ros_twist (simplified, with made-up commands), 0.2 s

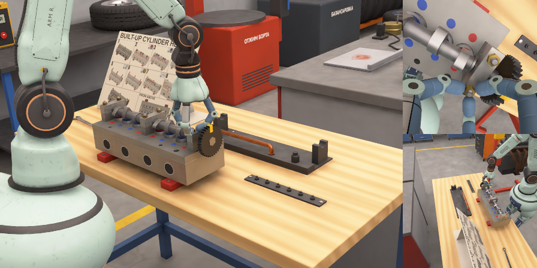R 251 -196 149, 0 1 -100, -20 -98 -1, 16, tips 0 -16 132, 13 9 132, -14 7 132. Base. Camera -793 -885 655, 78 50 -38, 51 -86 -6

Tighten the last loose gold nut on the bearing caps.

twist: {linear: {x: 0.000, y: 0.000, z: 0.000}, angular: {x: 0.00, y: 0.00, z: 0.00}}
gripper: {position: 0.018}
thumb: {thumb_x: 0.000, thumb_y: 0.000, thumb_z: 0.000}
index: {index_x: 0.000, index_y: 0.000, index_z: 0.000}
middle: {middle_x: 0.000, middle_y: 0.000, middle_z: 0.000}
cmd_vel: {linear: {x: 0.000, y: 0.000}, angular: {z: 0.00}}
